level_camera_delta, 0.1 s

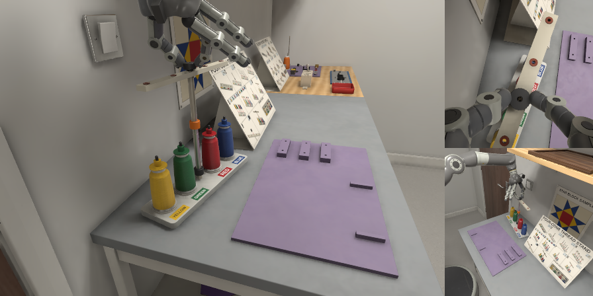R -78 78 608, 11 86 50, 98 0 -20, 22, tips 0 -22 177, 30 126 155, 0 23 179, -30 126 155. Base. Camera 404, -2 44 90, 100 4 0

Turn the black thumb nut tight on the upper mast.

R501501501500499500502t500498500i500499501m500502500 B500500500
